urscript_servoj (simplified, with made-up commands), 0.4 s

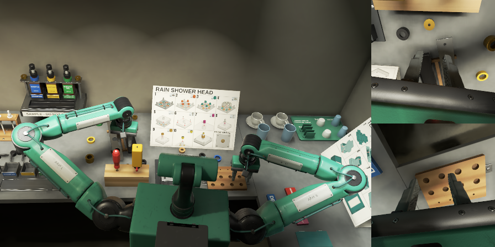R joints 137 63 -112 140 -62 88 -108, 342 -251 115, 1 0 -100, 0 100 0, 50. L joints 131 57 -112 121 115 -90 57, 458 264 139, 1 0 -100, 4 100 0, 34. Torso joints 476. Base. Camera -611 53 1306, 73 -3 -69, 5 -99 9
right: servoj([2.3919, 1.1039, -1.9500, 2.4474, -1.0756, 1.5405, -1.8767])
right: rq_move(139)
left: servoj([2.2901, 0.9942, -1.9518, 2.1074, 2.0044, -1.5784, 1.0034])
left: rq_move(176)
set_torso([0.476])
set_base([0.000, 0.000, 0.0000])

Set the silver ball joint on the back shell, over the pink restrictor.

right: servoj([2.3909, 1.1031, -1.9510, 2.4480, -1.0774, 1.5398, -1.8760])
left: servoj([2.3134, 1.1974, -1.9916, 2.0214, 1.9020, -1.6876, 0.7746])
set_base([0.000, 0.000, 0.0002])
